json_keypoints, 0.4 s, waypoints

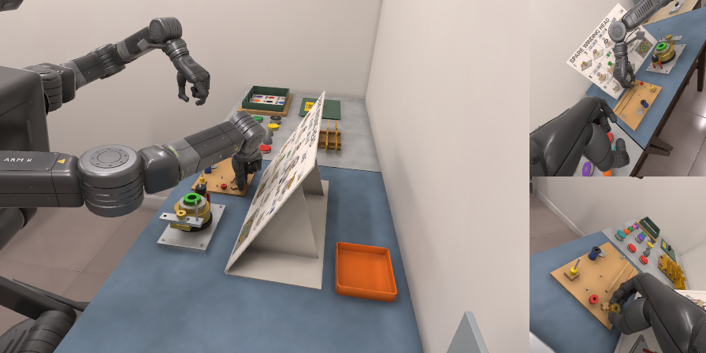R 579 142 24, 0 0 -100, 1 100 0, 11, tips 15 33 124, 24 58 125, 6 60 125, -10 40 60, -21 39 55. L 425 343 173, 0 0 -100, -81 58 0, 18, tips 16 -23 107, 17 -70 108, 6 -44 74, -10 -40 66, -22 -39 59. Base. Camera 619 -703 533, 2 87 -50, 100 -1 3
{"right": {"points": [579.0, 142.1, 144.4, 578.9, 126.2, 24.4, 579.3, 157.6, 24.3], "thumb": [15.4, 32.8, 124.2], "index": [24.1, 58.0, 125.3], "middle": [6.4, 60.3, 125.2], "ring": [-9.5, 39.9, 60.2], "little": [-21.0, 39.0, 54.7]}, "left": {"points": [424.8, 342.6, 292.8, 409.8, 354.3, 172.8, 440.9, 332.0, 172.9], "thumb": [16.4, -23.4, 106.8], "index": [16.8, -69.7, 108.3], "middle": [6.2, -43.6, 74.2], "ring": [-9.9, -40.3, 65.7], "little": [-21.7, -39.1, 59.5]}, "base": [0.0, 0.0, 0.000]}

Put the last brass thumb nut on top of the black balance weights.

{"right": {"points": [578.8, 141.7, 148.1, 578.7, 131.1, 28.1, 579.0, 151.1, 28.0], "thumb": [16.2, 41.8, 121.5], "index": [23.0, 53.3, 123.6], "middle": [6.2, 55.7, 123.3], "ring": [-9.5, 40.9, 57.2], "little": [-21.0, 40.0, 52.7]}, "left": {"points": [424.7, 342.7, 292.9, 409.6, 354.4, 172.8, 441.0, 331.9, 172.9], "thumb": [17.3, -24.4, 106.9], "index": [16.5, -69.6, 108.2], "middle": [6.2, -43.7, 74.3], "ring": [-10.0, -40.3, 65.6], "little": [-21.5, -39.0, 59.4]}, "base": [0.1, 0.1, 0.001]}
